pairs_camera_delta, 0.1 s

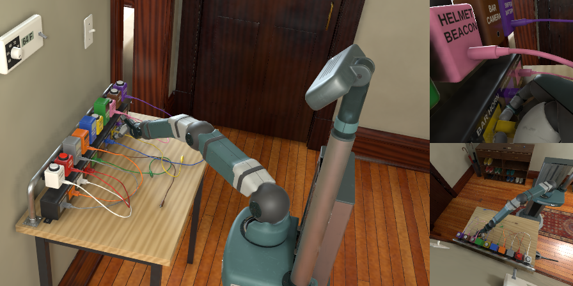R -414 -38 2132, -84 38 39, 17 -49 85, 7, tips 14 32 105, 17 64 109, 6 46 63. Base. Camera 1216, 11 -83 -55

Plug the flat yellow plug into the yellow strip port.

position x=-5 y=+1 z=-1 rotation rx=+0.1 ry=-0.3 rz=-0.3 grip=+7 thumb thumb_x=+2 thumb_y=-5 thumb_z=+1 index index_x=+0 index_y=+5 index_z=-1 middle middle_x=+0 middle_y=-2 middle_z=+7 | base forward=+0 left=+0 turn_left=+0.0
